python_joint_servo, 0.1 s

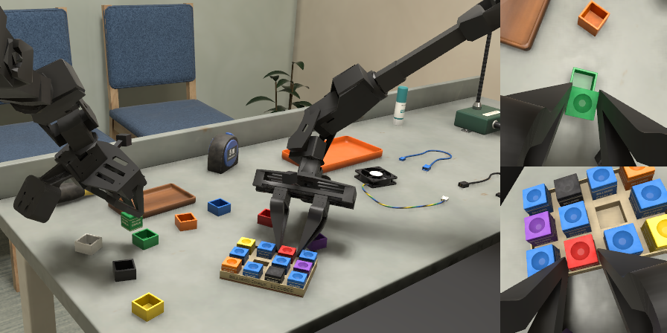R joints 37 31 99 50 59 63, 334 -95 21, -36 55 -75, 84 54 0, 25. L joints 35 35 77 30 49 116, 483 78 64, 7 -51 -86, -99 -13 -1, 21. Camera -211 437 446, 72 -59 -37, -62 -78 5
right.servo_j([0.646, 0.540, 1.731, 0.880, 1.024, 1.105])
right.gripper.move(0.025)
left.servo_j([0.613, 0.612, 1.345, 0.523, 0.863, 2.032])
left.gripper.move(0.021)

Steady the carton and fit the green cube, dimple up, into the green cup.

left.servo_j([0.615, 0.616, 1.340, 0.516, 0.860, 2.043])
left.gripper.move(0.011)
